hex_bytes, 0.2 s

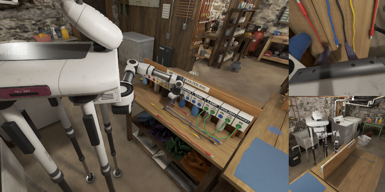R 250 692 857, -9 99 10, -77 0 -64, 48. Base. Camera 1625, 2 59 81, 100 -4 0

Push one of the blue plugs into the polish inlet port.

7FA7FD84B8008008008F3800800800
